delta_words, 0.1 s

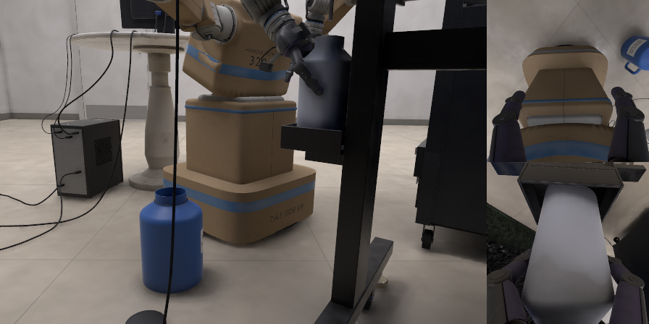R 164 6 684, 56 74 -38, 56 0 83, 89, tips 0 -55 146, 0 51 147. L 192 -20 1182, -16 97 16, -69 0 -73, 126, tips 0 75 146, 0 -74 147. Camera 547, 0 22 98, 100 -2 0

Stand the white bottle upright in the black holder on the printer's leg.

R down 1 open 5t500496500i500504500 L right 0
